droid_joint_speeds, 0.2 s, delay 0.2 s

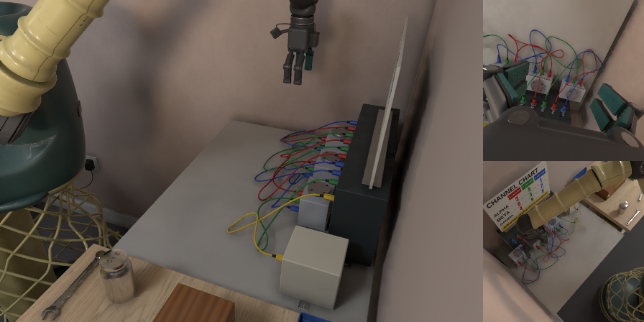R joints 139 11 28 83 -29 -65 65, 839 -113 297, 1 0 -100, 60 80 0, 112. Torso joints 637. Base. Camera 401 -1113 709, 21 81 -55, 97 -26 0

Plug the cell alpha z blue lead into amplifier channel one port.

[0.02, -0.01, -0.01, 0.04, -0.01, 0.04, 0.02, 0.00, 0.000, 0.000, 0.000, 0.00]
